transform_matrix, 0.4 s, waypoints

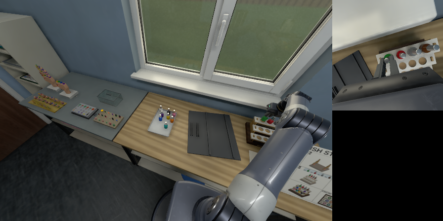R 722 -305 186, 35 -1 -94, -3 -100 0, 14. Base. Camera 16 178 810, 63 22 -75, 32 -95 0
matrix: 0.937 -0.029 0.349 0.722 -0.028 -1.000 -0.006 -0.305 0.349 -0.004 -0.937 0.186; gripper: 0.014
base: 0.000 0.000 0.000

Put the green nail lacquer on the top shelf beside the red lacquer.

matrix: 0.937 -0.029 0.349 0.722 -0.028 -1.000 -0.007 -0.305 0.349 -0.003 -0.937 0.169; gripper: 0.009
